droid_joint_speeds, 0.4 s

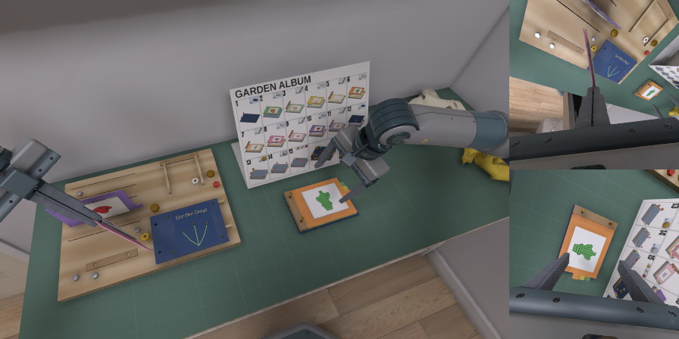R joints 79 48 -73 126 -99 92 -27, 529 -187 907, 17 13 -98, 96 21 19, 104. L joints 100 64 -85 94 124 -100 -103, 531 364 1038, -22 -41 -88, 67 -72 17, 1. Torso joints 629. Base. Camera 223 143 1522, 54 -19 -82, -32 -95 1

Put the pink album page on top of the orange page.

[-0.01, -0.01, 0.02, 0.01, -0.02, -0.03, -0.01, 0.19, -0.01, 0.00, 0.01, 0.01, 0.00, 0.00, -0.03, 1.00, 0.000, 0.000, 0.000, 0.000]
